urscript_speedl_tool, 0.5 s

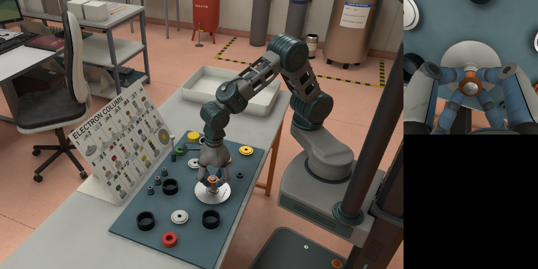R 40 808 833, 0 100 0, 71 0 70, 31, tips 0 -25 157, 25 0 158, 0 25 157, -26 0 157. Camera 890, 0 59 80, 100 0 0

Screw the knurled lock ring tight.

speedl(in_tool([0.000, 0.000, 0.000, 0.00, 0.00, 0.00]), a=5)
rq_move(190)
set_thumb([0.000, -0.029, 0.008])
set_index([0.041, 0.000, 0.015])
set_middle([0.000, 0.039, 0.014])
set_ring([-0.041, 0.000, 0.014])
